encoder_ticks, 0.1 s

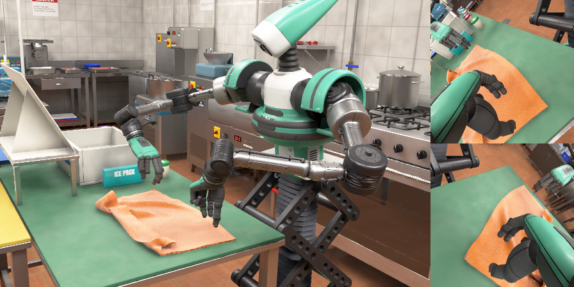R joints 65 59 -63 98 109 -78 -74, 446 -200 67, 0 0 -100, -25 97 0, 50, tips 15 15 125, 24 79 125, 6 80 126, -10 40 66, -21 39 59. L joints 55 55 -52 101 101 -81 -67, 439 173 67, 0 1 -100, 23 97 1, 50, tips 15 -14 124, 23 -79 125, 6 -79 125, -10 -40 66, -21 -39 59. Torso joints 235. Base. Camera 1044 1118 548, -53 -82 -24, -84 54 3
2786,2724,1329,3160,3288,1161,1205,50,15,15,125,24,79,125,6,80,126,-10,40,66,-21,39,59,2679,2672,1460,3203,3197,1129,1291,50,15,-14,124,23,-79,125,6,-79,125,-10,-40,66,-21,-39,59,235,0,0,2048

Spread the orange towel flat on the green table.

2776,2739,1333,3180,3298,1155,1197,50,15,15,125,24,79,126,6,80,125,-10,40,66,-21,39,59,2667,2686,1465,3224,3210,1128,1283,50,15,-14,124,23,-79,125,6,-80,125,-10,-40,66,-21,-39,59,235,0,0,2048
